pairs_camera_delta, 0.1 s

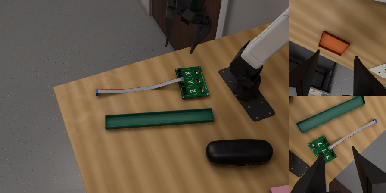R 87 -125 934, -26 77 59, -96 -26 -7, 61. L 232 422 537, -32 68 66, 61 68 -40, 75. Camera 1610, -2 -64 -77

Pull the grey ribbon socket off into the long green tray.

R: position x=+5 y=+4 z=+23 rotation rx=+8.3 ry=-15.0 rz=-14.9 grip=-9
